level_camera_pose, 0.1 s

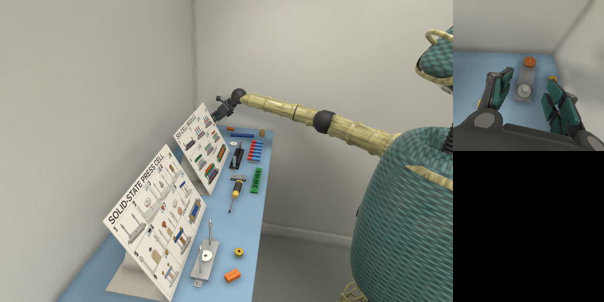R -52 636 1602, -59 73 35, 51 1 86, 65. Base. Camera 737, 2 47 88, 100 -3 0
R487659650441573535551501586065 B500500500

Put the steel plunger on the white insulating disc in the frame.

R486660651441573535551501586057
